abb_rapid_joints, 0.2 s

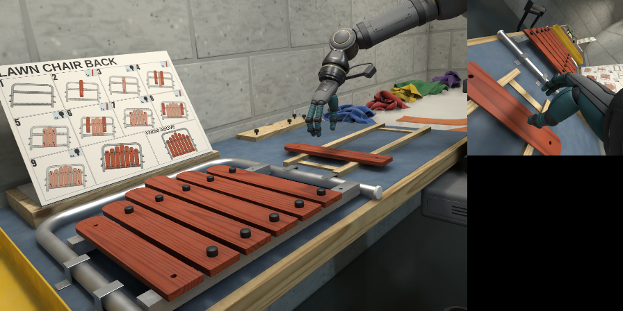R joints -14 7 22 104 35 52 -72, 350 317 84, 1 1 -100, 1 100 1, 54, tips 13 6 104, 21 73 105, 5 73 105. Torso joints 428. Base. Camera -163 1063 289, 72 -64 -27, -68 -73 -10
MoveAbsJ [-14.4,6.7,21.5,103.7,35.5,51.6,-72.1], vmax, fine, tool0;
g_MoveTo 54.2;
Set_thumb [13.0,6.0,104.3];
Set_index [20.6,72.8,105.2];
Set_middle [5.4,72.8,105.4];
Set_torso [427.9];
Set_base [0.0,0.0,0.0];

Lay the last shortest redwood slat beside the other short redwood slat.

MoveAbsJ [-12.4,4.8,20.8,110.6,39.1,49.6,-78.7], vmax, fine, tool0;
g_MoveTo 54.3;
Set_thumb [13.1,5.7,104.3];
Set_index [20.5,72.2,105.2];
Set_middle [5.4,72.2,105.4];
Set_base [0.0,-0.2,0.0];
